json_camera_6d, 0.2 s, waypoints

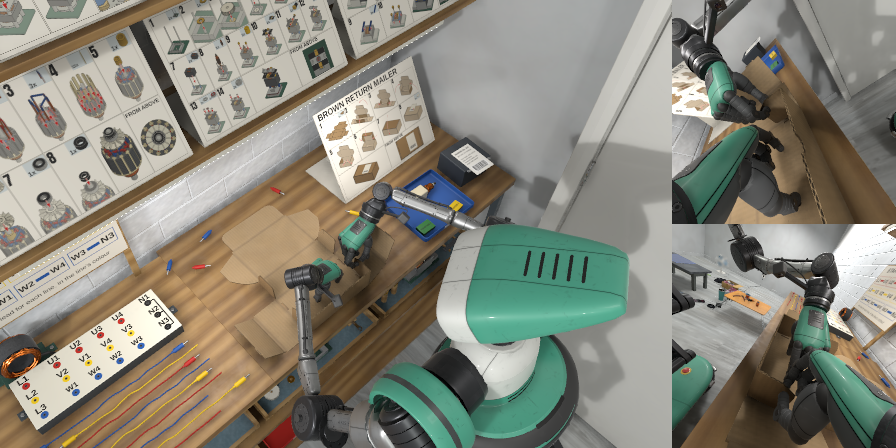R 59 115 1638, 2 80 60, -77 40 -51, 0, tips 18 38 105, 19 52 108, 7 45 63, -10 43 56, -22 42 51. L -23 182 1621, -8 57 82, -62 61 -49, 42, tips 13 -11 125, 15 -91 126, 6 -44 73, -10 -41 65, -21 -39 58. Base. Camera 1410, 1 -61 -79
{"right": {"position": [0.059, 0.115, 1.638], "rotation": [0.643, 0.448, -0.621, -0.765, 0.395, -0.508], "gripper": 0.000, "thumb": [0.018, 0.038, 0.105], "index": [0.019, 0.052, 0.108], "middle": [0.007, 0.045, 0.063], "ring": [-0.010, 0.043, 0.056], "little": [-0.022, 0.042, 0.051]}, "left": {"position": [-0.023, 0.182, 1.621], "rotation": [0.778, 0.548, -0.307, -0.623, 0.613, -0.486], "gripper": 0.042, "thumb": [0.013, -0.011, 0.125], "index": [0.015, -0.091, 0.126], "middle": [0.006, -0.044, 0.073], "ring": [-0.010, -0.041, 0.065], "little": [-0.021, -0.039, 0.058]}, "base": [0.000, 0.000, 0.000]}

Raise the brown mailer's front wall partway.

{"right": {"position": [0.059, 0.120, 1.644], "rotation": [0.643, 0.443, -0.624, -0.765, 0.398, -0.506], "gripper": 0.000, "thumb": [0.018, 0.037, 0.105], "index": [0.019, 0.052, 0.108], "middle": [0.007, 0.045, 0.063], "ring": [-0.010, 0.042, 0.056], "little": [-0.021, 0.041, 0.051]}, "left": {"position": [-0.027, 0.195, 1.632], "rotation": [0.781, 0.539, -0.316, -0.620, 0.614, -0.488], "gripper": 0.051, "thumb": [0.015, -0.002, 0.125], "index": [0.015, -0.092, 0.126], "middle": [0.006, -0.044, 0.072], "ring": [-0.010, -0.041, 0.065], "little": [-0.021, -0.039, 0.058]}, "base": [0.000, 0.000, 0.000]}
